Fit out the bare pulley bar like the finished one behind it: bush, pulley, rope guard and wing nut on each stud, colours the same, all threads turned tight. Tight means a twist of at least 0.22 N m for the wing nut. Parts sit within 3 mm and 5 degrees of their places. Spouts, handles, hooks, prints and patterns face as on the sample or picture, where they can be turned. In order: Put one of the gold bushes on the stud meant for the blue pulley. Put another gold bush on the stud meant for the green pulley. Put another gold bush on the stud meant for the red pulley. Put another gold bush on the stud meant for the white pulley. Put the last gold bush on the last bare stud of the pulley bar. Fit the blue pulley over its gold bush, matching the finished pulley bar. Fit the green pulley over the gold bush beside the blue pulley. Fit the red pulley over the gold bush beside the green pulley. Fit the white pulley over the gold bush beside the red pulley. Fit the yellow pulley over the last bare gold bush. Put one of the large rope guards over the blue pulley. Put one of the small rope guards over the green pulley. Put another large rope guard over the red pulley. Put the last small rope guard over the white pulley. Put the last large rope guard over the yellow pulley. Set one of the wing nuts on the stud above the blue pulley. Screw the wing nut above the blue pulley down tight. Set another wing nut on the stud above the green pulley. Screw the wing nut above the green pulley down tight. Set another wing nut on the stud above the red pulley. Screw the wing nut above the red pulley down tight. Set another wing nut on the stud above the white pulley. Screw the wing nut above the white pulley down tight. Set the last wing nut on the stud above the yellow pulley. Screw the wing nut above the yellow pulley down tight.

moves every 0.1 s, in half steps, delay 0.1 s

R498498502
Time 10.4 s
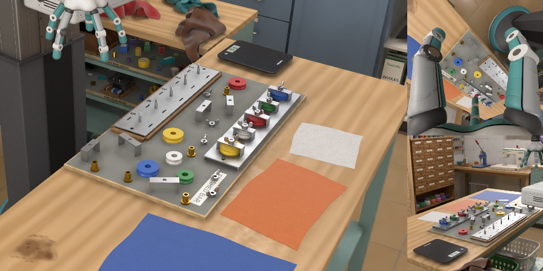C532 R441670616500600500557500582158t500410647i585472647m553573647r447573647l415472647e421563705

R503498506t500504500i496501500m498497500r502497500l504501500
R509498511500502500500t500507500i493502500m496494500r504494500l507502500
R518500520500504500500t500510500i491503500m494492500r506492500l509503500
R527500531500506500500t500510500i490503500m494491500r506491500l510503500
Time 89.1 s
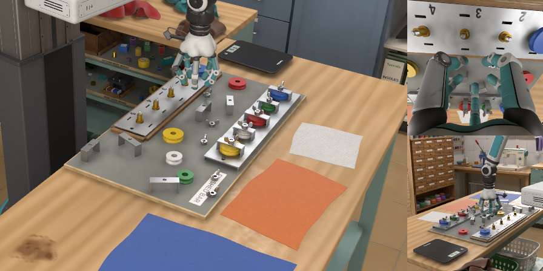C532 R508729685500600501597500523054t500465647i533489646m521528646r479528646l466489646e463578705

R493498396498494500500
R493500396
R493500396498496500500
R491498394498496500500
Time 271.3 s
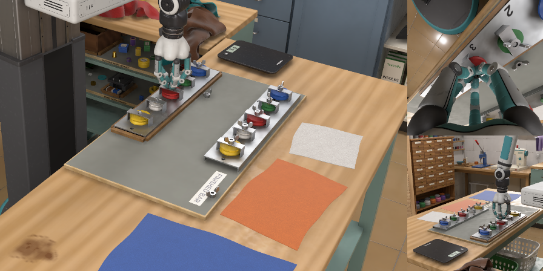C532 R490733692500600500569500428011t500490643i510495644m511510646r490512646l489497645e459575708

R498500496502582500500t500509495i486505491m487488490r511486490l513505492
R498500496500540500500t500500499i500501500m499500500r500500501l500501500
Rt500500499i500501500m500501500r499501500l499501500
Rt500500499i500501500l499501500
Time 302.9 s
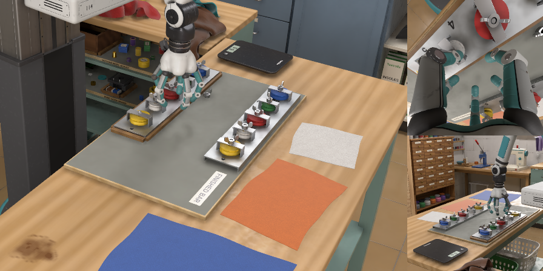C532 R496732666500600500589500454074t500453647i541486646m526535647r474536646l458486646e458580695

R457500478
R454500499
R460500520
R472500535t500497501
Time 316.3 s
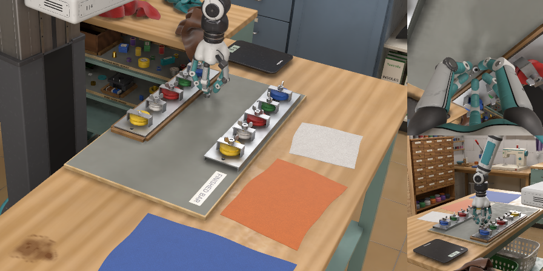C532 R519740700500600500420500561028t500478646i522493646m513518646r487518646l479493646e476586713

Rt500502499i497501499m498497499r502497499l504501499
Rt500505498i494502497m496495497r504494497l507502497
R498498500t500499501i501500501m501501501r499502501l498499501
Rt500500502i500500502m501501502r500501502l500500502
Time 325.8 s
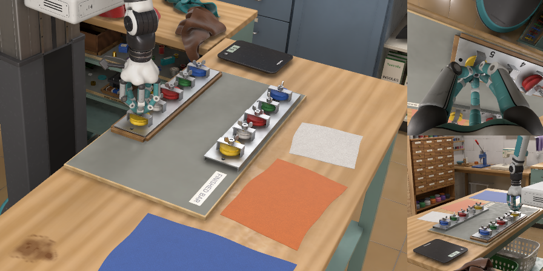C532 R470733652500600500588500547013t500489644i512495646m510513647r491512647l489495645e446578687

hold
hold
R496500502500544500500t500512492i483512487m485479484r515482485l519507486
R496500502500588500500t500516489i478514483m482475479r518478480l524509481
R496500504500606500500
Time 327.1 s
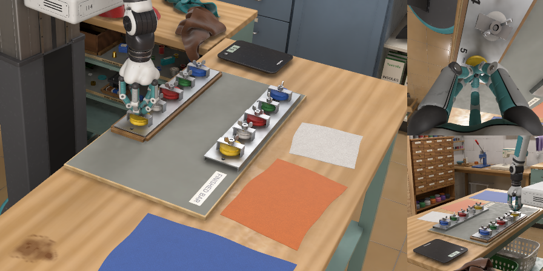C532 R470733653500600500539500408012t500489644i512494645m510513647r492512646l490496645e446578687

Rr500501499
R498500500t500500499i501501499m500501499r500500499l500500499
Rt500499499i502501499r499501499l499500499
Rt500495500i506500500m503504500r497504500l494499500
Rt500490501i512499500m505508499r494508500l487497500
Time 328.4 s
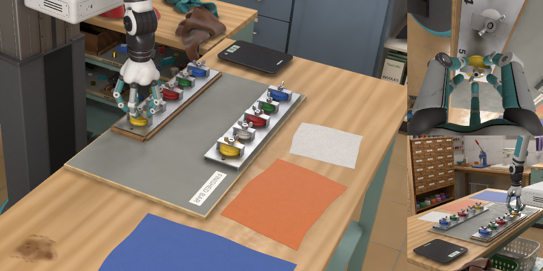C532 R470733653500600500539500408052t500466647i534489647m520527646r480527647l468490647e446578687

R506494497500438500500t500491500i508497500m506508500r494508500l491497500
R512492495500434500500t500493500
R517492490500434500500
R519494488500438500500
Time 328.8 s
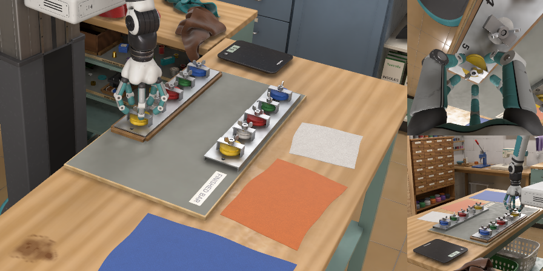C532 R473732652500600500575500434070t500457647i541487647m525535646r474535647l460487647e447578687

R526496497500456500500
R534498512
R539498512
R542498500
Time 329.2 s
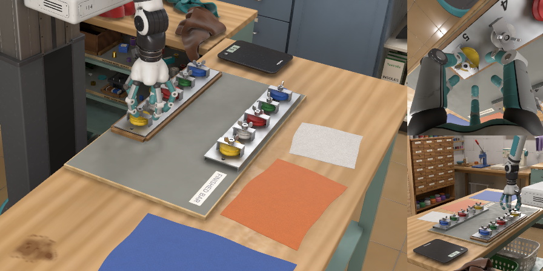C532 R479732652500600500589500455072t500456647i542486647m526536646r474536647l459486647e450579688

R534498480
R520498466
R501498458
R484498460t500503499
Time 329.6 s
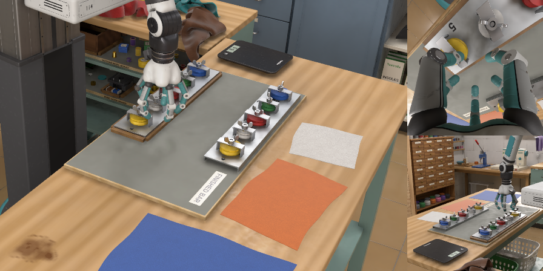C532 R486732647499600500589501454074t500453647i542486647m526536646r474536647l459486647e452581686

R467500471t500504499
R456500487
R455500509
R463500528
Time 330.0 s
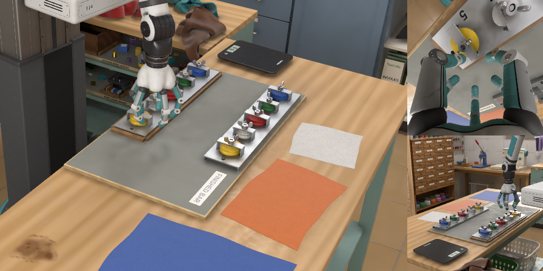C532 R479732643500600500589500454070t500460646i542486647m526536646r474536647l459486647e449581684

R482500542t500496501
R501500546t500495502
R520500536t500495502
R537498522t500496501
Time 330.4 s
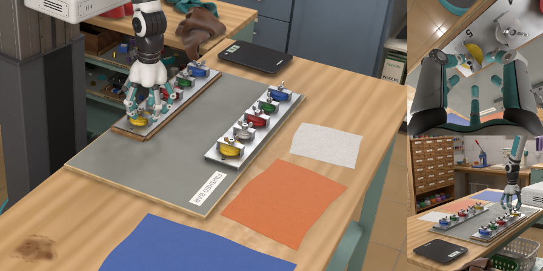C532 R477732650500600500589500455072t500456647i542486647m526536646r474536647l459486647e449579688

R540498502
R538498482
R523500467t500503499
R506500459t500505499
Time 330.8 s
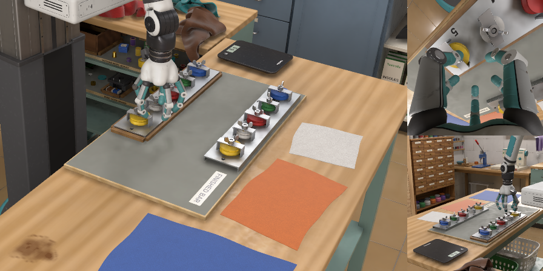C532 R485732650499600500589501455076t500451648i542486647m526536646r474536647l459486647e453581687

R486498459t500506499
R466498465t500504499
R456498487
R453500509
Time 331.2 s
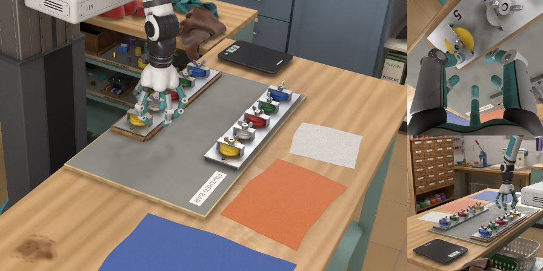C532 R482732642500600500589500454071t500458646i542486647m526536646r474536647l459486647e450581684

R463500528
R480500540500498500500t500496501
R501500544
R520500538t500495502
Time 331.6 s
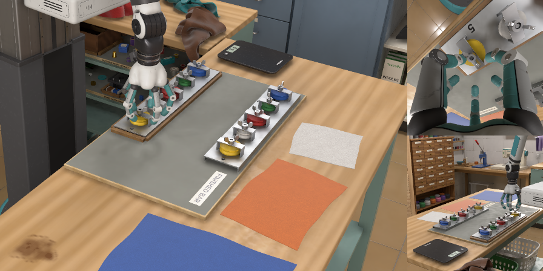C532 R476732648500600500589500455070t500459646i542486647m526536646r474536647l459486647e448579687

R535498522
R541498506
R537500484
R525500467t500502499
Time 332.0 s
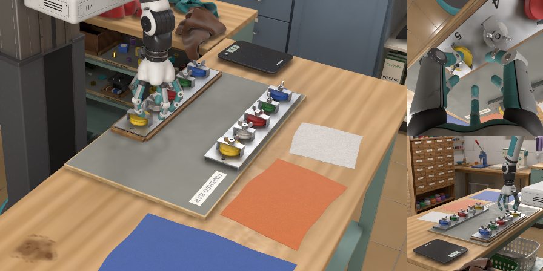C532 R483732651499600500589501455075t500452648i542486647m526536646r474536647l459486647e452580688

R508498459t500504499
R487498457t500505499
R468498467t500504499
R456498483t500503499
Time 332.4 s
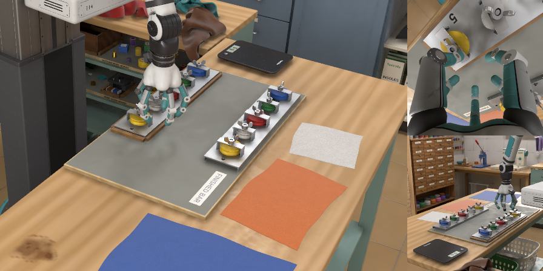C532 R484732644500600500589500455072t500456647i542486647m526536646r474536647l459486647e451582684

R454500505
R461500526t500498500
R478500541t500496501
R499500544t500495501
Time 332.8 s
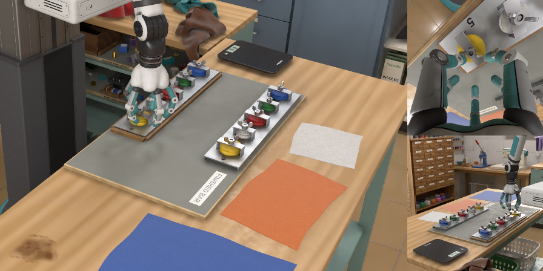C532 R476732646500600500589500455070t500460645i542486647m526536646r474536647l459486647e448580685

R518500538t500495501
R535498524t500496501
R541498506t500498501
R539500486
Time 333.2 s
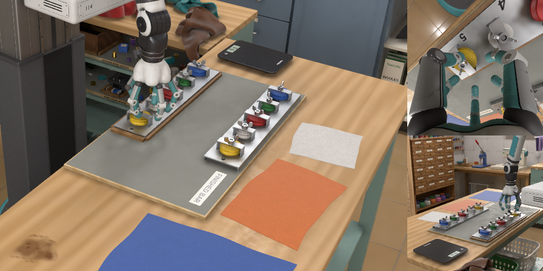C532 R481732652500600500589501455074t500453647i542486647m526536646r474536647l459486647e451580688

R525500469t500502500
R510498459t500504499
R490498459t500505499
R470498463t500505499
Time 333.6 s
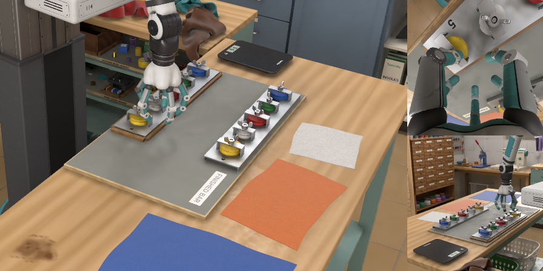C532 R486733646500600500589501455074t500453647i542486647m526536646r474536647l459486647e452582685

R458498482
R452500503
R460500524
R476500539t500496501
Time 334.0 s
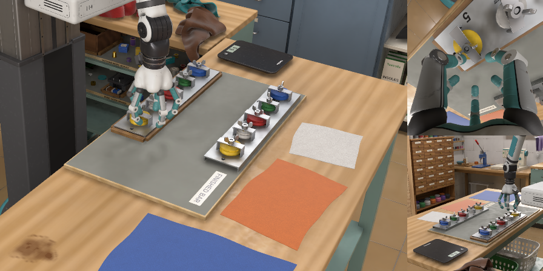C532 R478733644500600500589500455070t500460646i542486647m526536646r474536647l459486647e448581684

R499500542t500495501
R516500538t500497501i499500500r501499500
R509500527t500500501i498501500m499499500r502498500l502501500
R481500514t500506499i493502498m496495499r505494498l506502498
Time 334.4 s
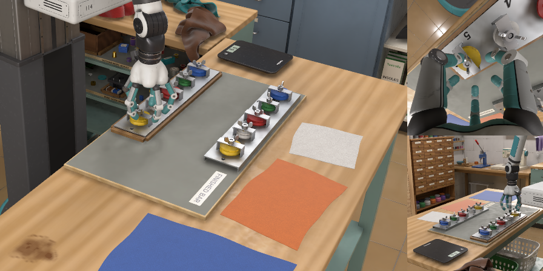C532 R478733651500600500590500455072t500456647i542486647m526536646r474535647l459486647e450579687

R462500504500498500500t500514496i484505495m490486495r510486494l516505495
R462500498500494498500t500523491i472509488m482476488r518476487l529509488
R474500499500490500500t500527488i466511482m479471482r521471482l534511482
R488502499500490500500t500494503i508498504m505506504r495507504l492498504
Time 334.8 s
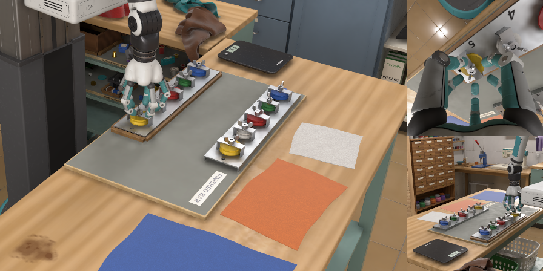C532 R471733652500600500591500458032t500474641i522493640m514519640r487518639l478493640e446578687

R496502502500490500500t500487507i513494508m509513509r490511509l484495509
R494504503500490500500i523490513m512517511r483519513l478493512
R496502500500490500500i516492507m505508504r491510506
R498500500500490500500t500499501i505498502r497503501
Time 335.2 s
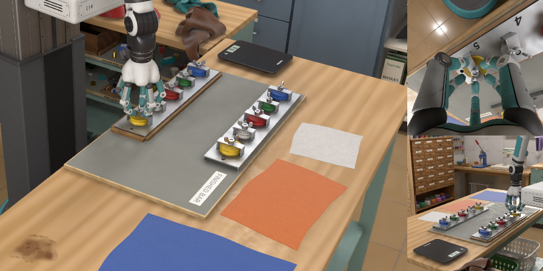C532 R471734652500600500594500465051t500466646i532489646m519526645r480528647l469490646e446578686

R500498500500492500500i499501500m501501501r501499500
Rr502498499
Ri497501499
hold
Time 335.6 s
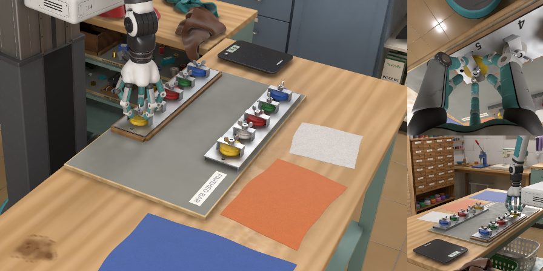C532 R471734652500600500595500469053t500466647i533489647m520528647r480528647l467489647e447578686

Ri498501499r501499500
Rt500504500i495502500m498497500r503496500l504501500
Rt500507500i492503500m496494500r505493500l507502500
Rt500510500i490503500m494491500r506491500l510503500
Rt500511500i489503500m493490500r507491500l511504500
Rt500512500i488504500m493490500r507490500l512504500
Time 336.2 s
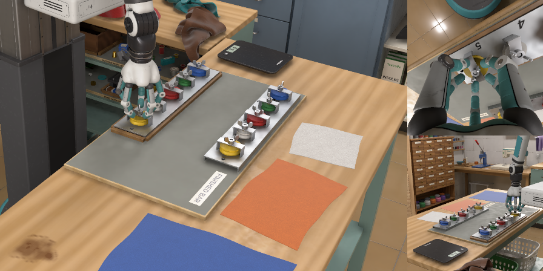C532 R471734652500600500595500469037t500474647i526492647m516522647r485521647l474491647e447578686

Rt500512500i500500499m493490500r507490500l512504500
Rt500509500i498500498m494492500r501497499l510503500
Rt500501498i490503495m497497497r503495496l504501497
Rt500503495i482505492m495494493r506490492l507502493
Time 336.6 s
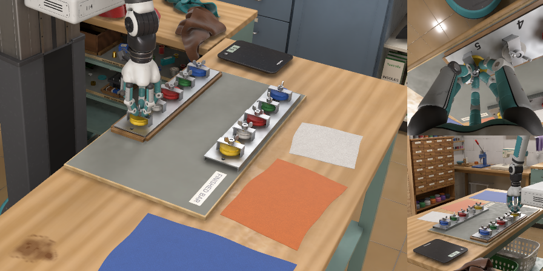C532 R471734652500600500595500469016t500485648i525493648m509512648r490515648l485495648e447578686

Rt500506494i479506490m494492491r508487491l509503491
R498498500500516500500t500507495i480505490m494491492r506488492l511503492
R496498500500540500500t500508495i487499493l511504492
R496498500500560500500t500504497i497495499m498498498r500495497l504502497
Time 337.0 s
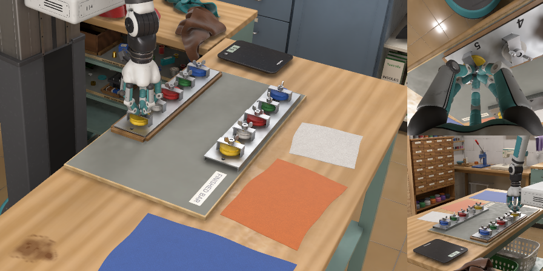C532 R471734652500600500592500461010t500486644i514498643m507509642r494512644l488496643e447578686

R496498500500574500500t500501499i502495502m501502501r496497500l498501501
R496498500500580500500r495495499
R496500500500582500500t500499501i498500499r498495499l499499501
R496500500500582500500
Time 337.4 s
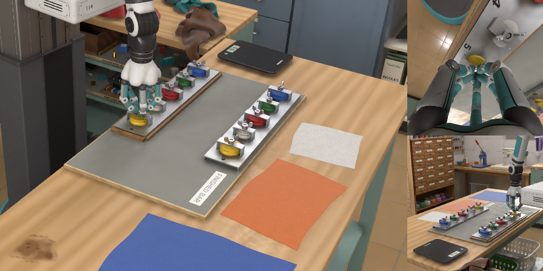C532 R471734652500600500560500420012t500486644i515495645m508509642r495514645l488497642e447578686

R494500503500582500500
R496500502500582500500
R496500502500582500500t500502499i496501499m498499500r497493498l501499500
R496500502500582500500t500503499i495501498m497498499r497491497l502500500
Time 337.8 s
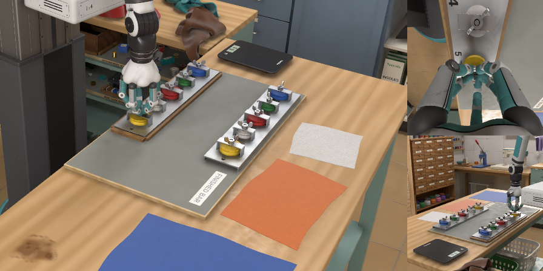C532 R471734652500600500505500400013t500485644i514496644m509510643r497515645l488497642e447578686

R496500502500582500500t500504498i495502497m496497498r497490496l503500499
R498500502500582500500t500505498i494502497m495497498r496488496l504501499
R498500502500582500500t500506497i493503496m495496497r496487496l505501498
R498500502498570500500t500507496i492503495m494496496r495485495l506501497
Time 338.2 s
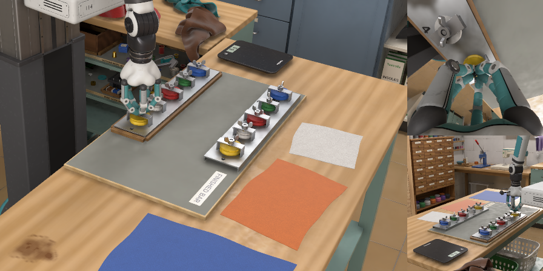C532 R471734652500600501449500414013t500485645i512495643m509508643r500516644l489498642e447578686

R500500502498548500500t500502499i497502499m497501500r494491498l501499500
R498498500500480500500t500501499i499502499m498502500r493492499l499498500
hold
hold
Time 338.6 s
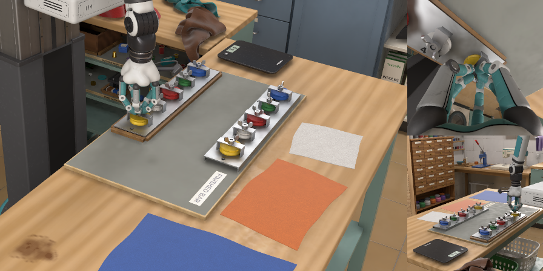C532 R471734652500600500441500420013t500484645i513495644m508508643r499516644l489497643e446578686

Rt500503499i497502499m498500500r497491498l501500500
Rt500504498i496502498m497499499r498491497l502501499
R498500502500496500500t500502499i498501499m498500500r499495499l501500500
R498500504500480500500t500500499i500500499m500500499r500499500l499500500
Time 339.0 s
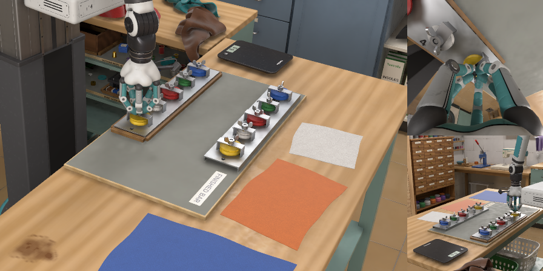C532 R471734652499600500442500418013t500484645i512495644m508508643r499516644l489497642e447578686

R498500504500468500500t500499500i501500500m500501500r499500500
R498498504500464500500m501501500
R498498504500468500500r500500499
Rt500499500
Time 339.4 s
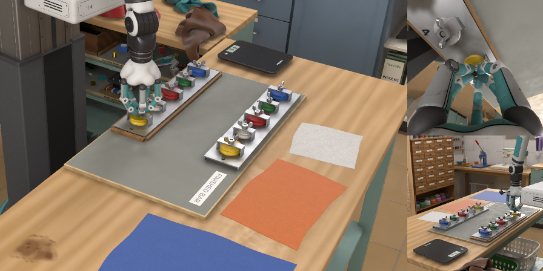C532 R471733652499600500463500407015t500484644i515497644m509509643r497517645l488497642e447578687

Rt500496500i502496500m502502500r499502499l496499500
R498498502t500491501i508494501m505507501r493506501l491497502
Rt500488501i515491501m508512502r489509501l485495503
Rt500489502i517490502m507513503r487507502l486495504
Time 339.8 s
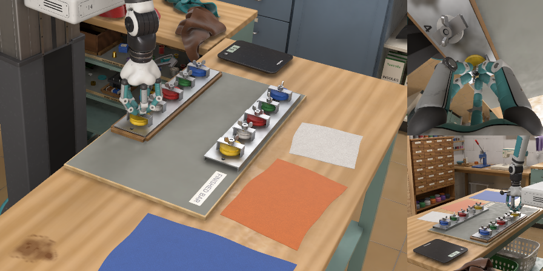C532 R471733652499600500465500407029t500476645i521494644m513515644r492522645l481494644e447578687

Ri516492502m505510503
Ri506499502r494501501l495498502
Ri499502501
Rr498500500l498499500
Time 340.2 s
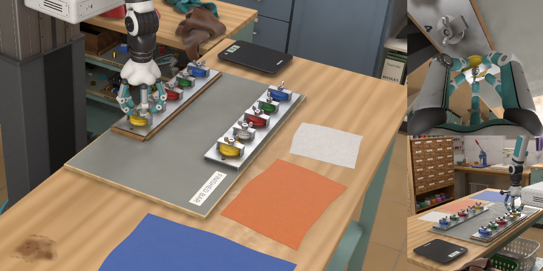C532 R471733652499600500465500406045t500469647i534488647m518524646r483525646l471491647e447578687

Rm501501500
Ri498501500
hold
R498494500t500498500i501500500m501502500r499502500l498500500
R498482500i501500500
